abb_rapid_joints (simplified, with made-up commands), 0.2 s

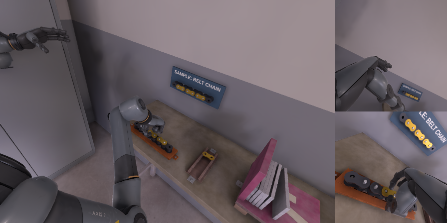R joints 9 36 -14 115 5 -96 60, 538 -344 43, -4 -2 -100, 77 -63 -2, 7, tips 17 29 108, 25 59 109, 6 45 63, -14 43 56. L joints 46 73 -47 97 8 27 139, 628 126 365, -3 -98 -19, -91 10 -39, 96, tips 17 13 122, 29 -106 123, 6 -107 125, -18 -107 121. Torso joints 647. Base. Camera 33 -461 568, 80 10 -60, 20 -97 10
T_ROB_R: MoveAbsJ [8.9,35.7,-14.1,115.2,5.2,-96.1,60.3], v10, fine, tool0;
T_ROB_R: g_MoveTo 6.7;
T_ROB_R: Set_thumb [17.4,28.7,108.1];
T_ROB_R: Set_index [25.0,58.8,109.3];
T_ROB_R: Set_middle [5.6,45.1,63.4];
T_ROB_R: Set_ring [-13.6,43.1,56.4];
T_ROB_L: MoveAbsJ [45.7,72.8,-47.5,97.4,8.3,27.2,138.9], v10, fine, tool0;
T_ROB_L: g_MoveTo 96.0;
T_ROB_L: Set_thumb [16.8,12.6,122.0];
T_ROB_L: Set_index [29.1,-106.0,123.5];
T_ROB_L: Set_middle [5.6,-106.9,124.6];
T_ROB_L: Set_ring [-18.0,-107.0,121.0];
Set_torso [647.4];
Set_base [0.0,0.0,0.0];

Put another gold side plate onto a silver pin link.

T_ROB_R: MoveAbsJ [8.9,35.7,-14.1,115.2,5.2,-96.0,60.3], v10, fine, tool0;
T_ROB_R: g_MoveTo 0.0;
T_ROB_R: Set_thumb [18.4,33.7,106.1];
T_ROB_R: Set_index [25.0,53.8,106.3];
T_ROB_R: Set_middle [5.6,45.1,63.3];
T_ROB_R: Set_ring [-13.5,43.1,56.3];
